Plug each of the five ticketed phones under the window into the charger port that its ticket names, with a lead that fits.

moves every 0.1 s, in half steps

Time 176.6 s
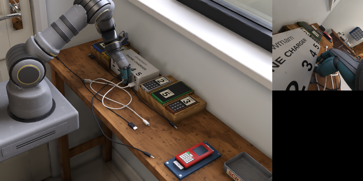C537 R497715555510600498547494412007t511532603i518552605m502550605e471622516

R504500502498506498500t507535479i498473487m502486493
R504500504498510498500m503486493
R505500507496512496500
R507498509496512496500t509540474i498470484m503484492
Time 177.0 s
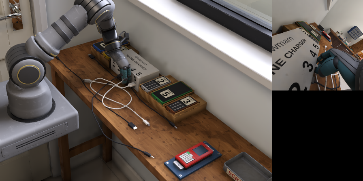C537 R497715555510599496543492410007t510532603i518552605m502551605e471623517

R507498509496512496500t510543469i498467481m502482490
R509498509496510496500t511545464i498465478m502480489
hold
hold
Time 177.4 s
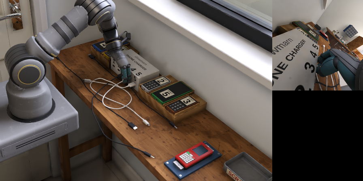C537 R497714556512599493537489408006t509533603i518552606m502551606e471625520

Ri498464478m502479488
hold
hold
R506498505t512544465
R504500502500500500500t509536478i498472486m501484492
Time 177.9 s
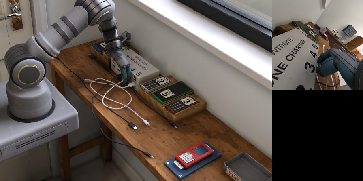C537 R497714556512599493536489408006t509533603i518552606m503551606e471625520

R502500500t505512495i499489496m500495497
R500500498t503493501i499502499m500503499
Rt503490501i499503499m499504499
R498498496t503490501i500503499m500504499
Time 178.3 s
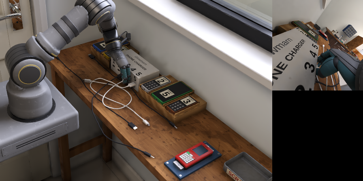C537 R497715555512599493536489408014t512528604i518555605m503554605e471625520

R496498496502496502500i500502500m500503500
R495496493502492504500t500497500i500501500
R493496491505484509500i500500501
R493496491507476513500i500499500m500499500
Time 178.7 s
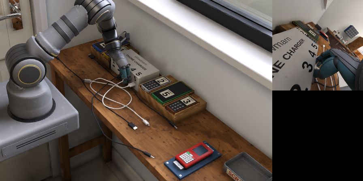C537 R496714555511599494540490409021t514523604i518557605m503557605e471623518

R495494489507472515500
R495494489506470517500t499499501
R495494491505476515500t499500500
R495496491505482511500t500501500
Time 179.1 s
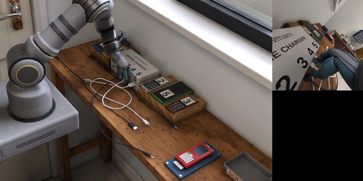C537 R495714553504600498553497415021t513522605i518556605m503556605e470619513

R497496494
hold
hold
hold
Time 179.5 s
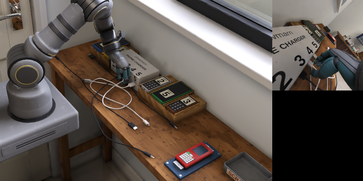C537 R494713553500600500558500418020t513522604i518556605m503556605e470618511

R498480498
R492458499
R475438514
R454432536500502500500t500497500i500504500m500504500
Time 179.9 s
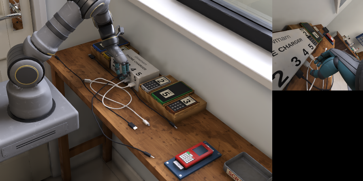C537 R493708553501600500558500418020t513522604i518556605m503556605e468615510

R433450568t500494500i500507500m500507500e485502535
R420472593500506502500
R415492610498506502500
R414502618500508502500
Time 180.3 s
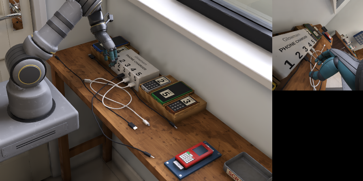C537 R480702568500600500555500417033t513517604i518562605m503562605e465617518

R418506622500508500500
R422510623500508500500
R430522616500506500500
R440534603500504500500
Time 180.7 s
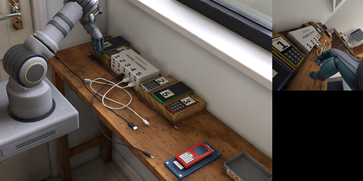C537 R467704588500600499552499414033t513517604i518562605m503563605e461628535

R454540578
R469538553502502500500
R483524528
hold
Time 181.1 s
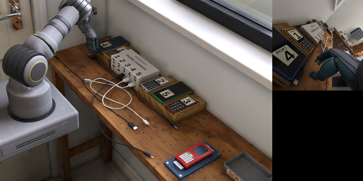C537 R462709597500600499551500414033t513517604i518562605m503563605e454638544

hold
hold
hold
R508506503501502494500
R513510507501502488500
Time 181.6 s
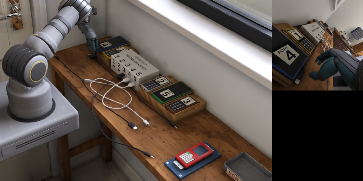C537 R462710598501600500550499414033t513517604i518562605m503563605e454639545

R515516512502504476500
R515516514505506468500
R513522511505506468500
R511524509505506474500
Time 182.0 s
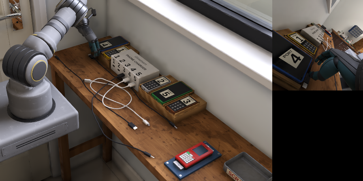C537 R465713600515599501548494412033t513517604i518562605m503563605e451642548

R508526505502504484500
R506528503
R504524500
R502520500
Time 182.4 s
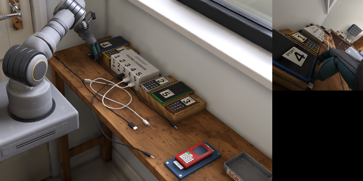C537 R466717601522598502546491411033t513517604i518562605m503563605e449645549

R502516498
R502520498
R500520496
R499518494t500497501
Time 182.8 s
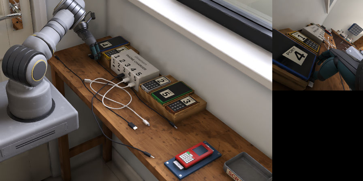C537 R465717601522598503546493411031t514518604i518562605m503563605e449645549

R495518489t499497501
R493518487t498496501
R487518485
R485518484t494496501
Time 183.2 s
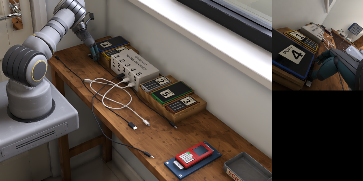C537 R464718599522597504545493411033t520517604i518562605m503563605e449644549

R483516484t491497501
R483516484t488497501
R485516486t487497501
R487516487t485497500
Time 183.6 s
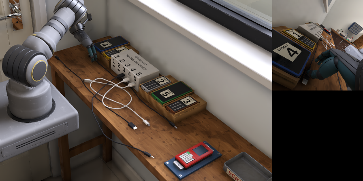C537 R462717598523597504545493411033t520516605i518562605m503563605e450642548

Rt484498500
R495514491t483498499
Rt483498499
R500512496t492501500i500498500m500498500
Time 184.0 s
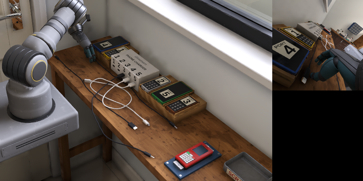C537 R460719597522598503546493411034t505516604i518562605m503563605e450642548

R504506498t503505500i500496500m500495500
R502496498t508506500i500496500
R502494498t507505500i500496500m500496500
Rt504507499m500499500
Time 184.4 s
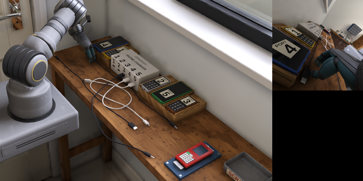C537 R461719597522598502546491411023t512521604i518558605m503557605e450643548

R500494498t503523493i500487496m500494498
R500494498t501504499i500497499m500498499
R502494498t502515494i499488496m500493498
R502494500t499488503i500506502m500502501
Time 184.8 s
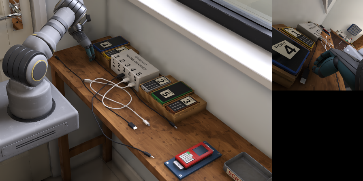C537 R461718597522598502546491411001t514536600i517548602m503552603e450642548

R502494500
hold
R500494498m500502501
R502494498
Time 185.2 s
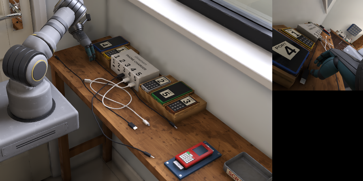C537 R461717597522598502546491411020t513523604i518556605m503556605e450642548

R502494498
R502494498
R502494498
R500494498
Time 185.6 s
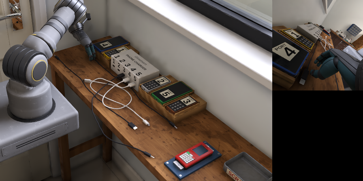C537 R461716597522598502546491411021t513523604i518556605m503557605e450642548

R500494498500496500500
R502494498500492500500
R502494498500480502500
R502494498500470504500
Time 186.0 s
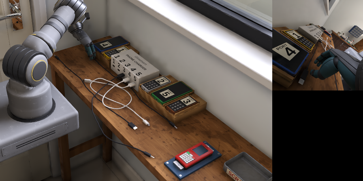C537 R461716597522598502549491413021t513523604i518556605m503557605e450640547

R502494498499460506500
R502494498499458506500
R502496498500468504500
hold
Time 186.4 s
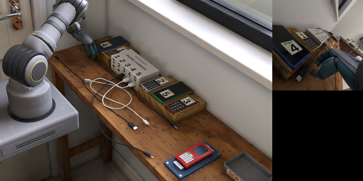C537 R461715597518598507568493427021t513523604i518556605m503557605e452635545

R500498498500492502500
hold
hold
hold
R502498498500486502500
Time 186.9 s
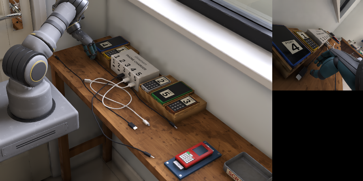C537 R461715597517598507570493428021t513523604i518556605m503557605e452634544

R504496498498470504500
R504494498497458506500
R502492498497452506500
R500494498497452506500
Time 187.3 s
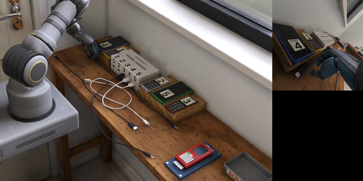C537 R461714597514599508580494440021t513523604i518556605m503557605e453631541

R500494498495452506500
R502494498496452504500
R502494498496450504500
R502494498496450504500e517476472
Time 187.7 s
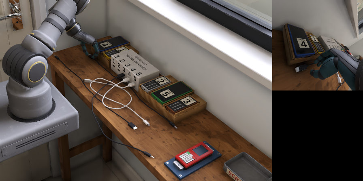C537 R461713597508599509595495468021t513523604i518556605m503557605e455626537

R500494500496452504500
R500494500496452504500
R500494500494452503500
R500494498494452503500
